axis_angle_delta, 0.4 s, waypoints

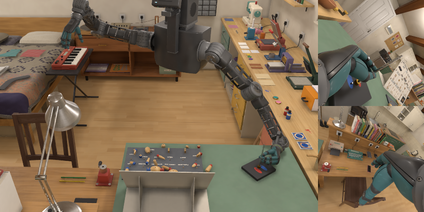R 478 -434 609, 0 0 -100, 100 0 0, 96, tips 15 -12 123, 21 106 124, 4 106 125, -13 107 122. L 266 665 88, 73 -68 1, -68 -73 1, 2, tips 16 -37 124, 24 -54 126, 7 -55 125, -10 -43 56. Base. Camera 1622 820 1186, -73 -44 -52, -52 86 0

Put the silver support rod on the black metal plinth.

right position: 0.0 0.0 0.0
left rotation: -0.19 0.98 -0.01 0.9; gripper: 0.3; thumb: 0.0 0.2 0.0; index: 0.0 -0.2 0.0; middle: 0.0 -0.1 0.0; ring: 0.0 0.1 0.0
base: 0.0 0.0 0.0
